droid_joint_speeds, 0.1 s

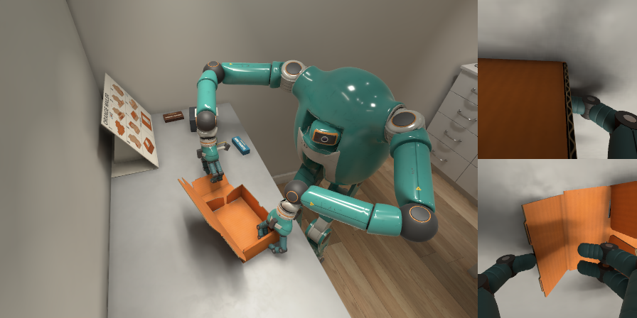R joints 85 68 -70 103 91 -70 -26, 505 -196 56, 11 20 -97, 16 96 21, 46, tips 0 -33 131, 12 30 130, -12 30 131. L joints 81 55 -72 109 58 -75 -21, 518 132 3, 36 -4 -93, 11 99 0, 5, tips 0 13 127, 12 -9 126, -12 -8 128. Torso joints 454. Base. Camera 906 429 831, -48 -56 -68, -77 64 2

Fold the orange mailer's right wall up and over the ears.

[0.00, 0.00, 0.00, 0.00, 0.00, 0.00, 0.00, 0.64, 0.000, 0.000, 0.000, 0.000, 0.000, 0.000, 0.000, 0.000, 0.000, 0.00, 0.00, 0.00, 0.00, 0.00, 0.00, 0.00, 1.00, 0.000, 0.000, 0.000, 0.000, 0.000, 0.000, 0.000, 0.000, 0.000, 0.000, 0.000, 0.000, 0.00]
